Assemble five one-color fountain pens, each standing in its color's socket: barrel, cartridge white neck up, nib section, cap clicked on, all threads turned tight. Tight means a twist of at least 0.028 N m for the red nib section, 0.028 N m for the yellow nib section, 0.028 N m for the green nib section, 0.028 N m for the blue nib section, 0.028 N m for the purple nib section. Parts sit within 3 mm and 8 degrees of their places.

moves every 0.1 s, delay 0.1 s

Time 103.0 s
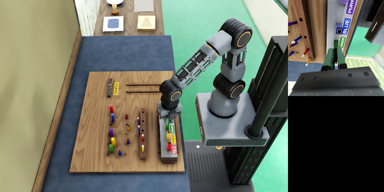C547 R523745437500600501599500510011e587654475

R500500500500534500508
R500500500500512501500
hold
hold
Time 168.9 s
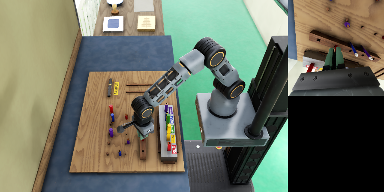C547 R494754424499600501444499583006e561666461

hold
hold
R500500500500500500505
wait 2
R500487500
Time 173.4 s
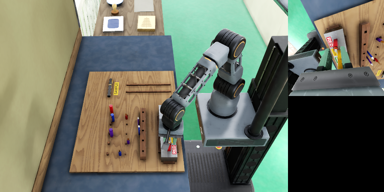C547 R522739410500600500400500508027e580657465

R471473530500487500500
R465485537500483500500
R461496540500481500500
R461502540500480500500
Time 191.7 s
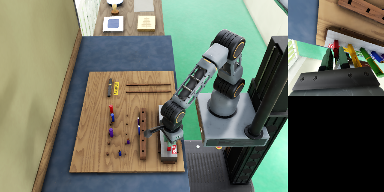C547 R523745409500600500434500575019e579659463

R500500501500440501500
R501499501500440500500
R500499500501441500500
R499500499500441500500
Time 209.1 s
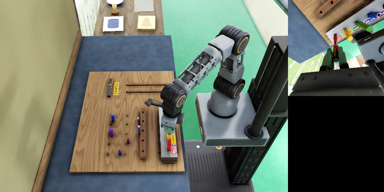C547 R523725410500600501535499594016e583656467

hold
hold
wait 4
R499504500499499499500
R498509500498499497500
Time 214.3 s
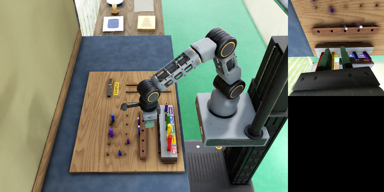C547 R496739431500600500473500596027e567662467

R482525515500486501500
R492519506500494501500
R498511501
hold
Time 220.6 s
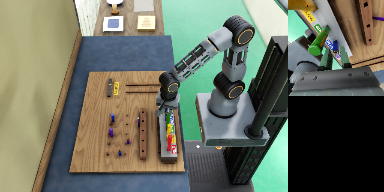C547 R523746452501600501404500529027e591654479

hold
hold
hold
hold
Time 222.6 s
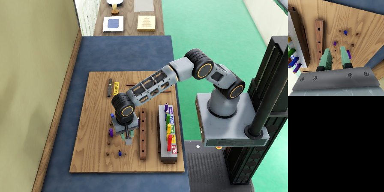C547 R473745414501600501409501458027e546683453

R486530489499493501500
R494522496
R499511500
R500504500
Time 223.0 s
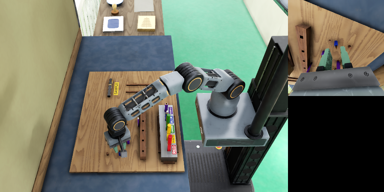C547 R468757410500600500413500451027e541690450

hold
hold
hold
R500507500500500499500
R500515500
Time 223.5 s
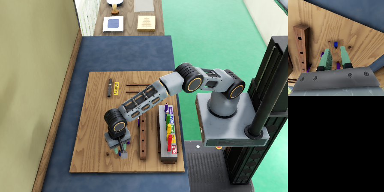C547 R468757410500600500413500451027e541690450

R500519501
R500519501
R500515500
R500512500
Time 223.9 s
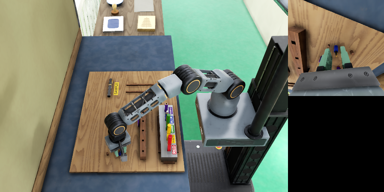C547 R468765410501600500413501451027e540693449

R500506500
hold
hold
R500499500500500500482
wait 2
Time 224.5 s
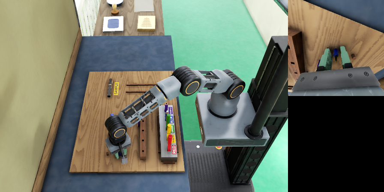C547 R468767410501600500413501451027e540693449

hold
hold
hold
hold
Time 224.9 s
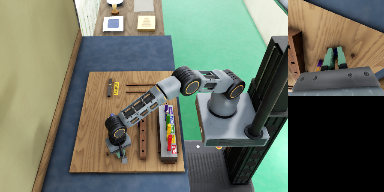C547 R468767410501600500413501451012e540693449

hold
R500500500500500500496
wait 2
R504488503500499500500
R509476507500497500500
R520468516500491500500
R530468524500486500500
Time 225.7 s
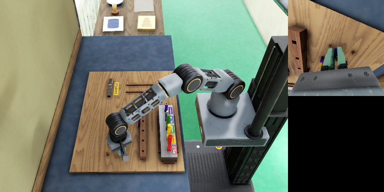C547 R471761412500600500415500448012e544684452

R536469528500483500500
R539473530501481500500
R540477531501480500500
R541479532500480499500
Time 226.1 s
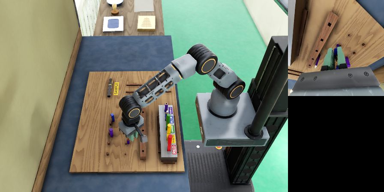C547 R487748424499600500431500427012e560667462

R541480533500480499500
R542482533501481499500
R543484533501481500500
R542486533500481500500
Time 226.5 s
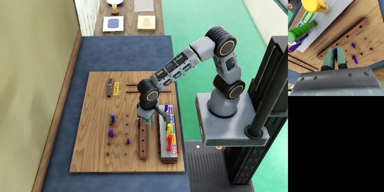C547 R505739438500600500455500411012e579656473

R539489531500484499500
R534493527501489499500
R523500518
R513505510500498500500
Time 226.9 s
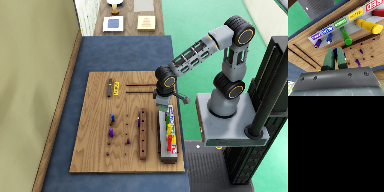C547 R521735450499600500474500403012e595653481

R505505504
hold
hold
R499500500
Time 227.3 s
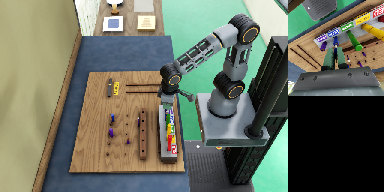C547 R523737452500600500475500403012e596653481

hold
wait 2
R500506500500500499500
R499511500
R499512500
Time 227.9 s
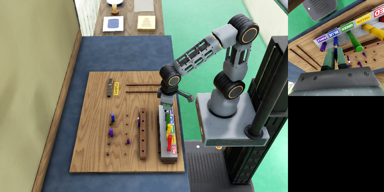C547 R523739452500600500475500403012e594653480

R500511501
R500510500
R500508500
R500505500
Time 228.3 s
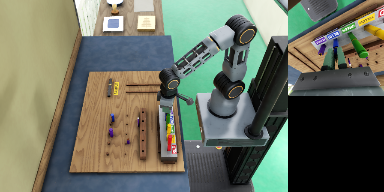C547 R522744452501600500475500403012e592654480

hold
hold
R500502500501525500500
R500502500501550500500
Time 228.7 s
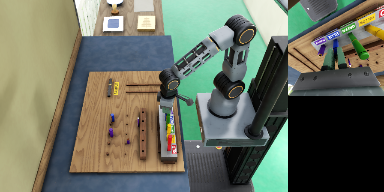C547 R523744452500600500462500408012e592654480

R500502500500559500500
R500502500500560500500
R500502500500560500500
R500502500500560500500
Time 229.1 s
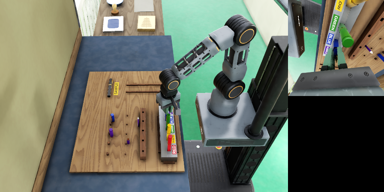C547 R523744452500600500404500471012e592654480

R500502500499560500500
R500502500499560500500
R500502500500560500500
R500502500500560500500
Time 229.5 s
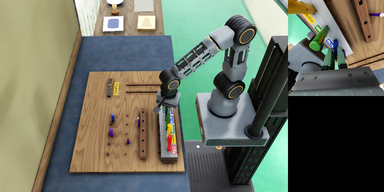C547 R523744452500600500418500557012e592654480

R500502500500560500500
R500502500500560500500
R499502500500560500500
R499502500500560500500
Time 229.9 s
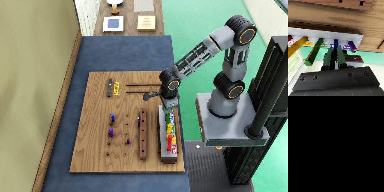C547 R523744452500600500493500600012e592654480

R499502500500560501500
R500502500500560501500
R500502500500560500500
R499502500500560500500
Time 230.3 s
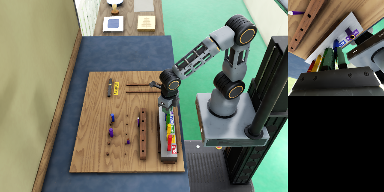C547 R523744452500600500573500568012e593654480

R499502500500560500500
R500502500500560500500
R500502500500561500500
R500502500500556501510
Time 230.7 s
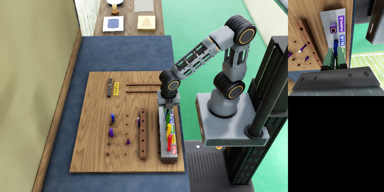C547 R523744452500600501599500485012e592654480

R499502500500535501507
R499502500500513500500
hold
hold
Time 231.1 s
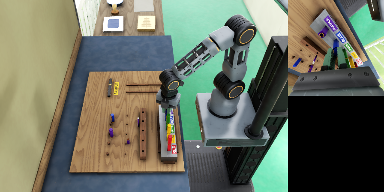C547 R522744452500600501589500455019e592654479

hold
R500499501500496500500
R500500501500475500500
R500500500500453500500
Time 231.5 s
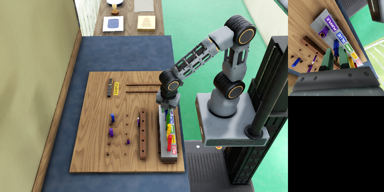C547 R522744452500600501595500470019e592654479

R500500500500443500500
R500500500500441500500
R500500500500441500500
R500500500500441500500
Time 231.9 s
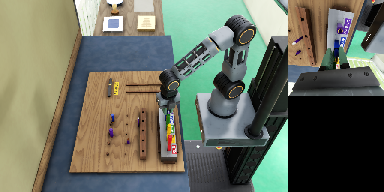C547 R523744452500600500584500554019e592654480

R500500500500440500500
R500500500500440500500
R500500500500441500500
R500500500500441500500
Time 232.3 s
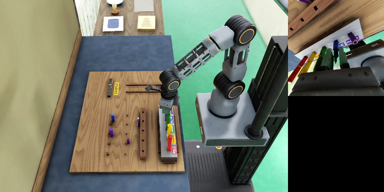C547 R523744452500600500511500599019e592654480

R500500500500441500500
R500500500500440500500
R500501500500440500500
R500501500500441500500
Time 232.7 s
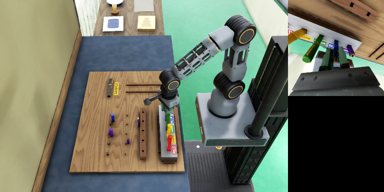C547 R523744452500600499429501570019e592654480

R500500500501441500500
R500500500501440500500
R500500500500440500500
R500500500500441500500
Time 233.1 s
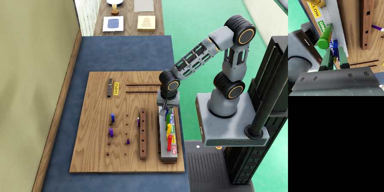C547 R523745452501600500401501488019e592654479

R500500500500441500500
R500500500500441500500
R500500500500441500500
R500500501500445500490
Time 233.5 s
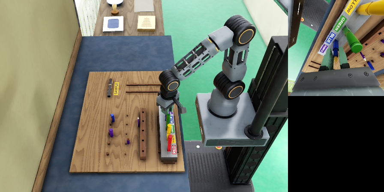C547 R523745452501600500447501415019e592654479

R500500500500465500500
R500500500
R500500500500498500500
hold
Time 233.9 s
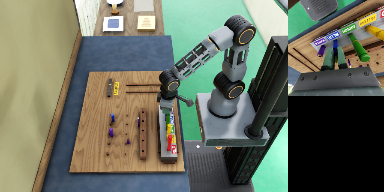C547 R523745452500600501476501403012e592654479

hold
R500500500500500500496
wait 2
R500500500500525500500
R500500500500550500500
R500500500500559500500
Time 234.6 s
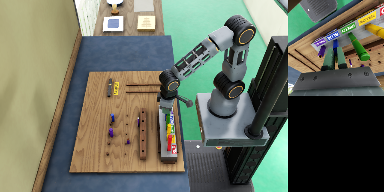C547 R523745452501600500452501412012e592654479

R500500500500559500500
R500500500500559500500
R500500500500560500500
R500500500500560500500
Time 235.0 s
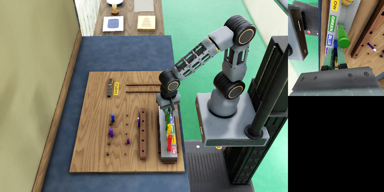C547 R523745452501600500402501482012e592654479

R500500500500559500500
R500500500500559501500
R499500500500559501500
R499500500500560500500
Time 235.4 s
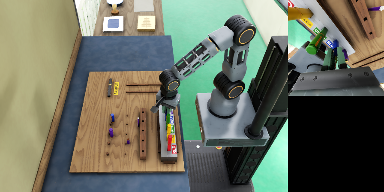C547 R523745452500600500425500566012e592654479

R499500500500560500500
R499500500500559501500
R499500500500559501500
R499500500500559501500
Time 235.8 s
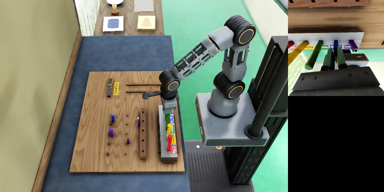C547 R523745452500600500505500600012e592654479

R499500500500560501500
R500500500500560501500
R500500500500559500500
R499500500500559500500
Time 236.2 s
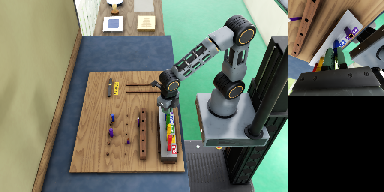C547 R523745452500600500581500559012e592654479

R499500501500559501500
R500500501500560501500
R500500500500556501510
R500500500500534500507
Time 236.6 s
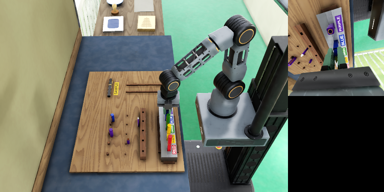C547 R523745452500600500596500474012e592654479

R500500500500512500500
hold
hold
hold
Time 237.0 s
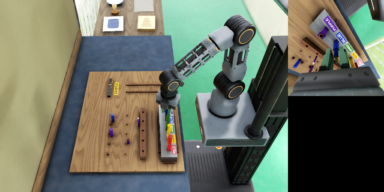C547 R523745452500600501589500455019e592654479

R500500500500496500500
R500500500500475500500
R500500500500452500500
R500500500500442500500
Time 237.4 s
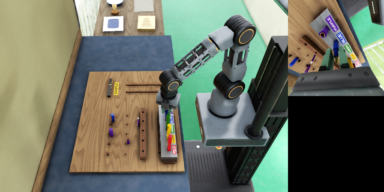C547 R523745452500600501598500479019e592654479

R500500500500441500500
R500500500500441500500
R500500500500441500500
R500500500500441500500
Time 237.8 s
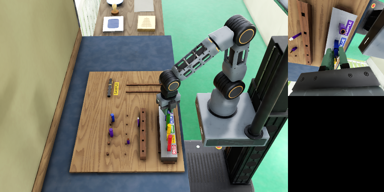C547 R523745452500600500578500563019e592654479

R500500500500440500500
R500500500500440500500
R500500500500441500500
R500500500500441500500
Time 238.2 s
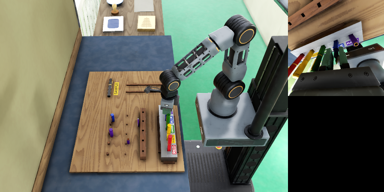C547 R523745452500600500499500600019e592654480

R500500500500441500500
R500500500500441500500
R499500500500440500500
R499500501501440500500
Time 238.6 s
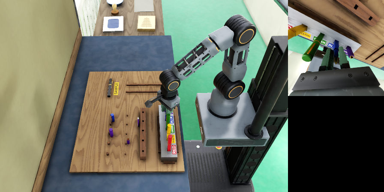C547 R523745451500600499422500562019e592654479

R500500501501441500500
R501500500500441500500
R500500500500440500500
R500500500500440500500
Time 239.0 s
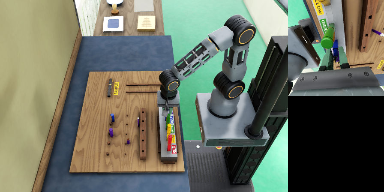C547 R523745452500600500403500478019e592654479

R500500500500441500500
R500500500500441500500
R500500500500445500490
R500500500500465500500
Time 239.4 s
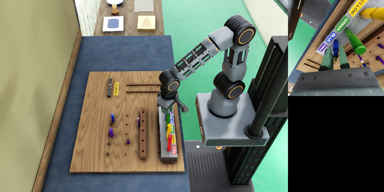C547 R523745452500600500456501410019e592654479

hold
hold
hold
R500500500500500500500
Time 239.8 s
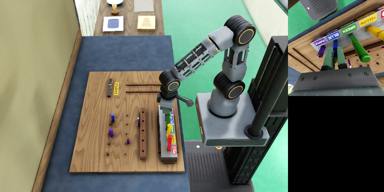C547 R523745452500600500475501403011e592654479

R500500500500500500497
R500500500500500500497
R500500500500500500497
R500500500500500500497
R500500500500500500497
R500500500500504500497
R500500500500525500497
R500500500500547500497
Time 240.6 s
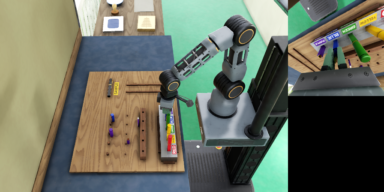C547 R523745452500600501469501405011e592654479

R500500500500557500497
R500500500500559500497
R500500500500560500497
R500500500500560500497
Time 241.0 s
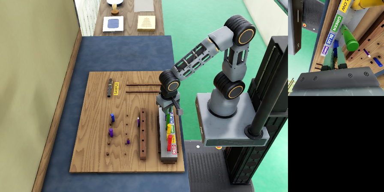C547 R523745452501600500408501461011e592654479

R499500500500559500497
R499500500500559500497
R500500500500560500497
R500500500500560501504
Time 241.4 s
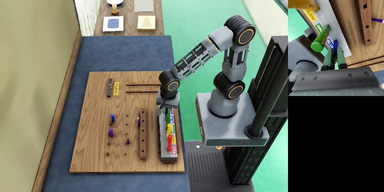C547 R523745452501600500412501548011e592654479

R500500500500559501500
R499500500500559500500
R499500500500559500500
R499500500500559501500
